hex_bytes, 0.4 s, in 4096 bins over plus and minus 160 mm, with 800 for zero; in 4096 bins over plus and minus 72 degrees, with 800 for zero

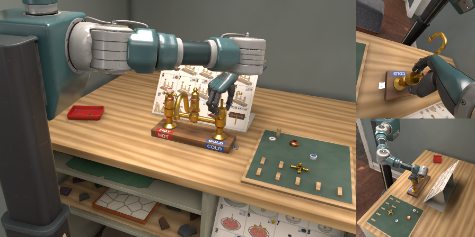R 163 507 1095, -1 100 0, -81 -1 -59, 42, tips 15 18 124, 24 75 125, 6 75 125, -10 40 66, -22 39 60. Base. Camera 1512, 1 45 89, 100 -2 0

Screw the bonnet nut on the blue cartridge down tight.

7FC8017FC7FB8043ED911800800800800800800800800800800800800800800800800800800
